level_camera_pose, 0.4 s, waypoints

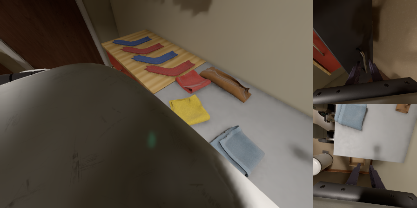R 475 265 -43, 10 99 9, 77 -14 63, 34. L -475 638 342, 19 47 86, -43 83 -36, 32. Base. Head 50 55. Camera 1148, 0 82 57, 100 0 0
R619566239510599509577486563034 L381659336519547586457583464032 B500500500 E500500

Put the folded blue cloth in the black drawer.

R619566239510599508577487563034 L379649328519547586457583464035 E496499
